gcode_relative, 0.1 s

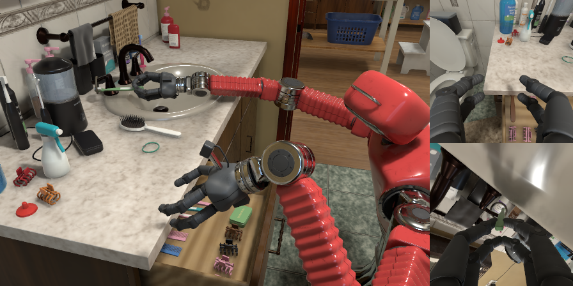R 1021 -188 898, 97 26 -3, -22 75 -63, 6, tips 18 -12 147, 18 10 146, -18 5 145, -18 -4 145. L 629 420 937, 85 0 -53, 0 -100 0, 62, tips 18 39 147, 18 -39 147, -18 -39 147, -18 39 147. Camera 413 917 1392, 23 -82 -52, -96 -27 -1

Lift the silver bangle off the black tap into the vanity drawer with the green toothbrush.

T1 G91 G1 X-0.4 Y-0.7 Z0.3 A-3.8 B-0.6 C0.7 S0.0
T2 G91 G1 X0.0 Y0.0 Z0.0 A0.0 B0.0 C0.0 S62.6
